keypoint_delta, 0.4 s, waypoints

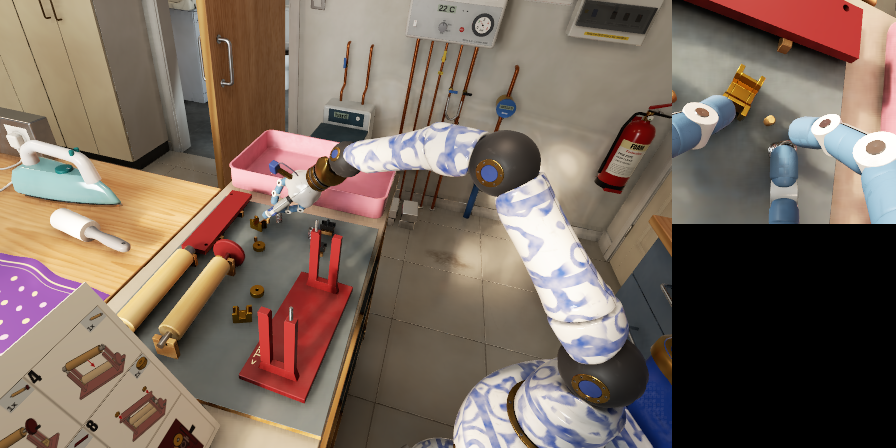R -103 548 794, -62 72 31, 45 0 89, 28, tips 0 -41 146, 11 6 146, -11 6 146. Base. Camera 621, 5 60 80, 100 -8 0

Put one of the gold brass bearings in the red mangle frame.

R500494473504501510503501500i500500500m500500500 B500500500
